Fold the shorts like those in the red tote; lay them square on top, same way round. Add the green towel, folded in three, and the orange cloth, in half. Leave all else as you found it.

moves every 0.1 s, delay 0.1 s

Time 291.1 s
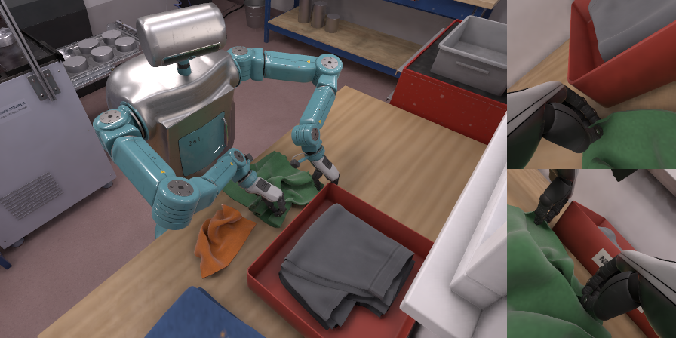C548 R517713397522597488584475451000t516544621i521557624m505555623e455644355 L558714421490599503408489537000t517457621i522442624m504443623e564646496

Rt501515493i499486494m500496498 Lt501480491i497517493m501507497
Rt502520491i499483493m500494498 Lt501480490
Rt502520490m500494497 Lt501479490i498518492
Rt502520490 L500500500i500519492
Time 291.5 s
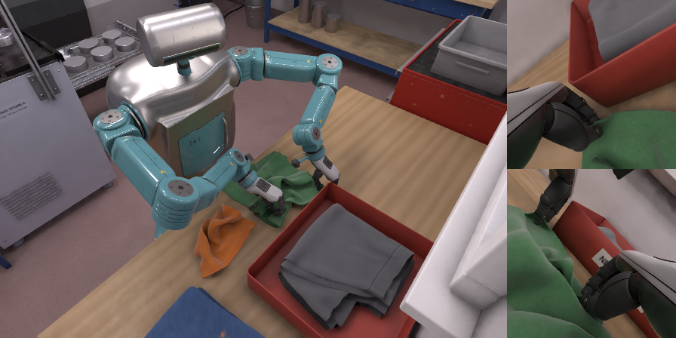C548 R517713397522597488584475451000t516544622i521556624m505554623e455644355 L558714421488599503408488537000t517457622i520442625m504444623e564646496

Rt502520490i496483492m500494497
Rt502516492i496489495 Lm500507497
hold
R501500500i498487494
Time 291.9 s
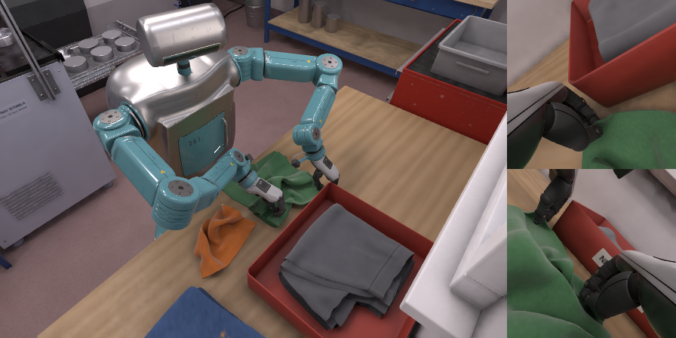C548 R517713397522597488584475451000t515549620i522551623m504554623e455644355 L558714421489599503408488537000t517457622i521442625m504444624e564646496

Rm501492497 L500500500
Lm501507497
R500497500t503509496i499489495m501495498
R500494501t502496502i499499499m501501500
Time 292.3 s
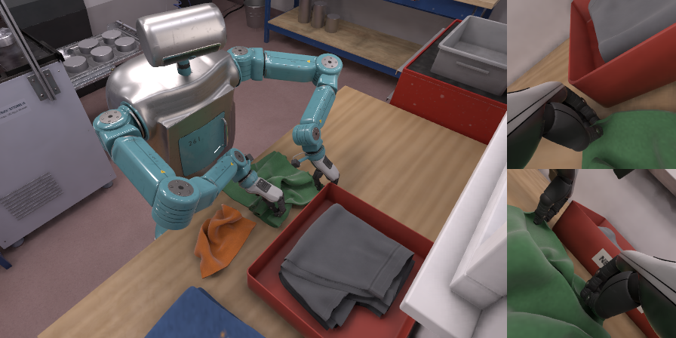C548 R518713397522597488584475451000t514549620i521552624m504554624e455644355 L558714421489599503408488537000t517457622i521442625m503444624e564646496

R500493502t501485504i500507501m500506501
R500494502499500499500t501485505m500505501
R499495503498500497500t501479505i500510501m500509501
R499495503497500495500t500492502i500506501m500505501
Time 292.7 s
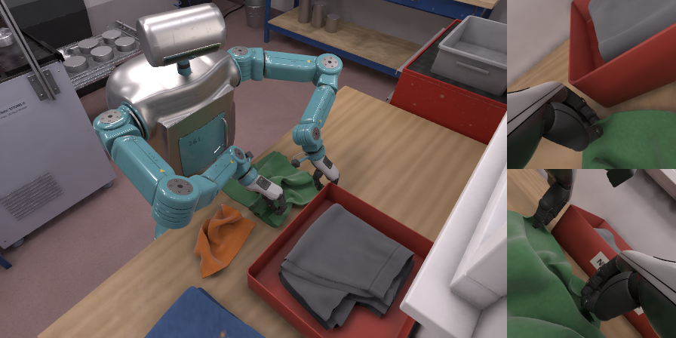C548 R518710397522597488583475451004t515539623i521557625m504559625e455643355 L558714421489599503408488537000t517457622i521442625m504444624e564646496

R499496504496500494500t500493500i500510500m500509500
R499497505496500493500t500500499i500505500m500504500
R499498506496500493500t500495499i500509499m501508499
R498498507497500493500t500498500i500505500m501503500
